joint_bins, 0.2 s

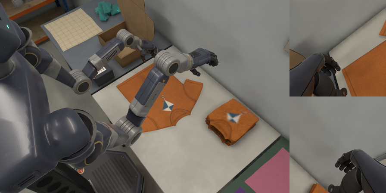R joints -21 38 12 96 -19 -74 -6, 626 -139 320, 36 -19 -91, 93 12 34, 46, tips 15 16 125, 21 77 125, 4 77 125, -12 78 122, -27 80 109. L joints 2 28 3 72 2 -63 -5, 609 222 93, 0 0 -100, -100 0 0, 46, tips 15 -16 124, 21 -77 126, 4 -78 126, -12 -78 122, -27 -80 109. Torso joints 668. Base. Camera 126 -515 1046, 27 48 -83, 80 -60 -8

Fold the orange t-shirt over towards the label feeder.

151 129 90 114 143 134 152 122 128 128 128 128 128 128 128 128 128 128 128 128 128 128 128 128 128 128 128 128 128 128 123 128 128 128 128 128 128 128 128 128 128 128 128 128 128 128 128 128 128 128
